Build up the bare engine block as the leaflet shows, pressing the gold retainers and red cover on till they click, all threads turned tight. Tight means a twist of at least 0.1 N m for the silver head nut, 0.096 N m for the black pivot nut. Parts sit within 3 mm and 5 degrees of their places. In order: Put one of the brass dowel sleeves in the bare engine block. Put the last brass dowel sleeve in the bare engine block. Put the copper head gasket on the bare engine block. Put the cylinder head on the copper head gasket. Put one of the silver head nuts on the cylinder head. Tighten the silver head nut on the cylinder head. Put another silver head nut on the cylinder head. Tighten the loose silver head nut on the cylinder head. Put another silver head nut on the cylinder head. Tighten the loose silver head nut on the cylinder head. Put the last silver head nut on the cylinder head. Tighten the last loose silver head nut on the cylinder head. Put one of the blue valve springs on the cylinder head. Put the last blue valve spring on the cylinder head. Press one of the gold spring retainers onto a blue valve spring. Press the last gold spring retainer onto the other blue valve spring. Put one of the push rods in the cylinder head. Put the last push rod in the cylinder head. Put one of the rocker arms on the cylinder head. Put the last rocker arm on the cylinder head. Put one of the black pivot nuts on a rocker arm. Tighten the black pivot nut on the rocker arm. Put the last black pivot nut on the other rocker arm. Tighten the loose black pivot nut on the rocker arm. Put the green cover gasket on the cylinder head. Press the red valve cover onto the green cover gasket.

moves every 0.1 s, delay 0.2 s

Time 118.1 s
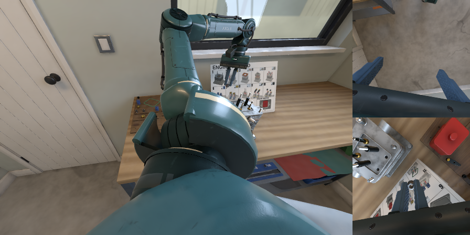C540 R566564383497599489406500533012e501507354 L386560239500600500479500402110e412511170 E423540

R519504484500469500500
R520503485499470500500
R520504485499470500500
R519504485500471500500
R517504486500472500500
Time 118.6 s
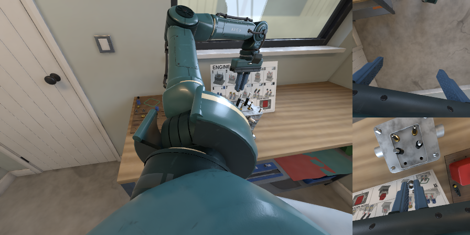C540 R576566375502599489402500481012e505505354 L386560239500600500479500402110e412511170 E423540

R515503488500475500500e506499500
R512502490500481500500e504505503
R509502494499486500500e502509504
R505501497499492499500e500507503
R501500499
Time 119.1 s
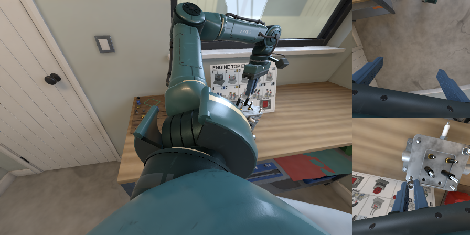C540 R585568369507599492421500438012e508506354 L386560239500600500479500402110e412511170 E423540

hold
hold
hold
R499502501500500501500
R498504501
R498506501
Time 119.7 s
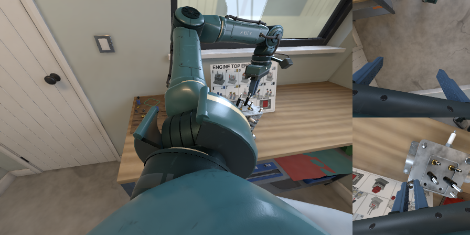C540 R585568368507599492423500437012e508507355 L386560239500600500479500402110e412511170 E423540

R499506500
R500505500
R500505500
R500506500
R500506500
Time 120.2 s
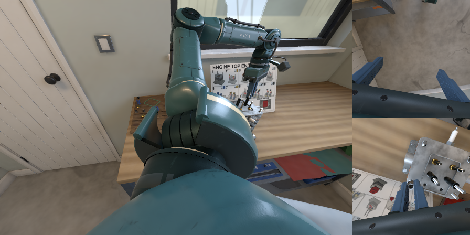C540 R584571369507599492423500437012e508507355 L386560239500600500479500402110e412511170 E423540

R500505500
R500505500
R500505499499500500500
hold
R500500500500500500500
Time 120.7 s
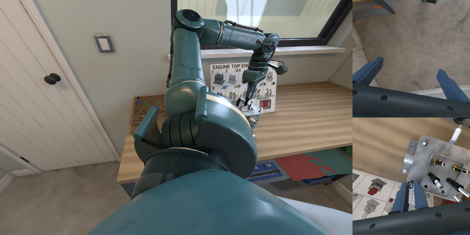C540 R585573369507599492423500437012e508508355 L386560239500600500479500402110e412511170 E423540

hold
hold
hold
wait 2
R500500499500500501510
R500500499500500501507
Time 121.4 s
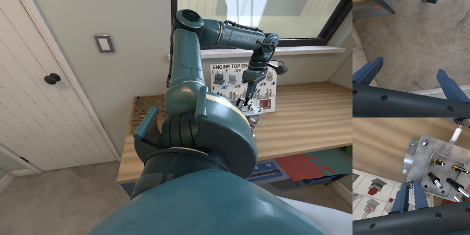C540 R584573369507599492423500437012e508508355 L386560239500600500479500402110e412511170 E423540

R500500500
hold
R500500500501500501500
R500500500503500503500e504502501
R499500500505500505500
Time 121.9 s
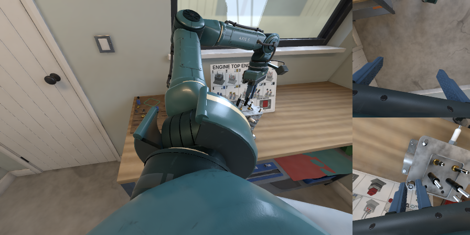C540 R584573369506599492423499437019e509508355 L386560239500600500479500402110e412511170 E423540

R499501500506500505500e506503501
R500500500506500504500
R500500500
hold
hold
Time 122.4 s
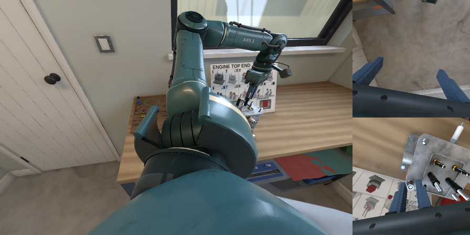C540 R584573369499600501423500437019e511508355 L386560239500600500479500402110e412511170 E423540

R500500500500500500481
hold
hold
hold
R499500499499511501500
R499500500499532501500
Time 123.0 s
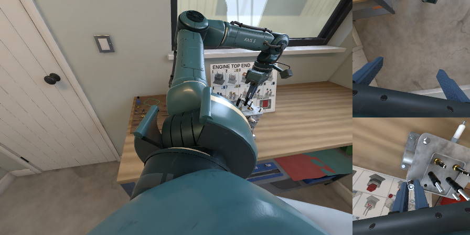C540 R584573369499600501423500437012e511508355 L386560239500600500479500402110e412511170 E423540

R499500500500548500500
R498501500500553500500
R498501500499554501500
R498501500500554501500
R498501500500554501500e499505502
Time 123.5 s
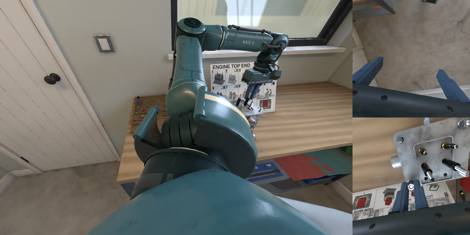C540 R584573369499600501400499504012e510514358 L386560239500600500479500402110e411511170 E423540

R498501500500553501500
R498501500500553501500
R498501500500554501500
R498501500500554501500
R498501500500554502500
